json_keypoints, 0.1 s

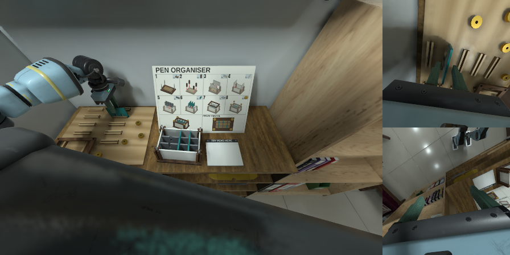R 290 -320 359, 0 0 -100, 0 100 0, 110. L 493 505 78, -1 0 -100, -96 -26 1, 28. Base. Head 15 53. Camera 141 19 542, 58 15 -80, 26 -97 0
{"right": {"points": [289.6, -320.4, 479.3, 289.6, -385.4, 359.3, 289.6, -255.4, 359.2]}, "left": {"points": [494.7, 505.3, 197.7, 470.2, 499.1, 78.0, 516.6, 511.8, 77.5]}, "base": [0.0, 0.0, 0.000], "head": [0.260, 0.931]}

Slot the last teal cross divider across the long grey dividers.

{"right": {"points": [289.6, -320.6, 479.3, 289.7, -385.5, 359.3, 289.7, -255.5, 359.4]}, "left": {"points": [493.3, 505.9, 177.7, 468.9, 499.8, 58.0, 515.4, 512.5, 57.5]}, "base": [0.0, 0.1, 0.000]}
